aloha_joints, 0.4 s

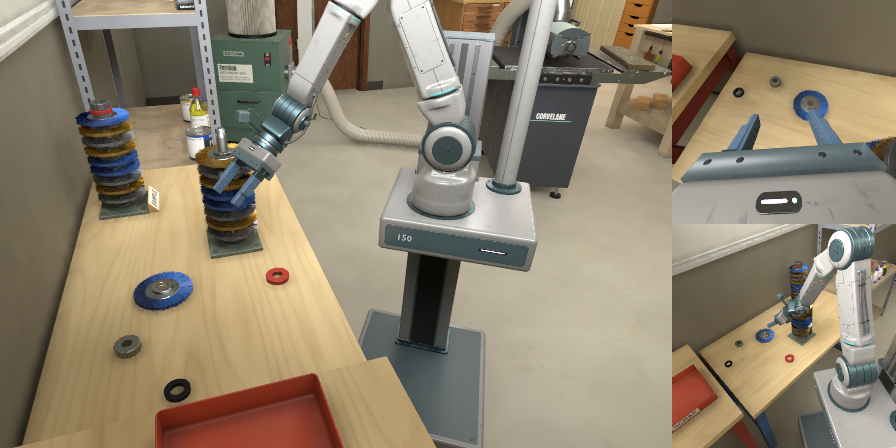R joints 90 19 19 133 117 26 30, 303 -439 257, 63 -44 -64, -57 -82 0, 70. Torso joints 508. Base. Camera 1102 27 730, -82 -23 -52, -28 96 1
[1.573, 0.327, 0.332, 2.322, 2.040, 0.453, 0.527, 0.64, 0.508, 0.000, 0.000, 0.000]

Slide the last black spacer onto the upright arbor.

[1.319, 0.527, 0.281, 2.192, 2.292, 0.426, 0.309, 0.64, 0.508, 0.000, 0.000, 0.000]
